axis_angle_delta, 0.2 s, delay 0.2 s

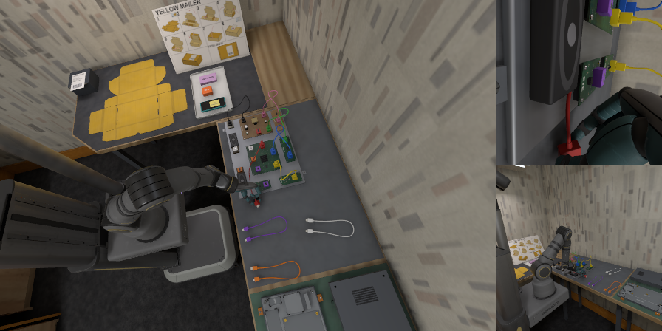R 463 -2 15, 18 -69 -70, 97 26 0, 9, tips 13 25 105, 13 55 105, 5 37 62. Base. Camera 490 -239 903, -2 41 -91, 97 -22 -12

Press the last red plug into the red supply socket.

position: 0.0 0.0 0.0; gripper: 0.0; thumb: 0.0 0.7 0.0; index: 0.1 -0.7 0.0; middle: 0.0 0.0 -0.1
base: 0.0 0.0 0.0
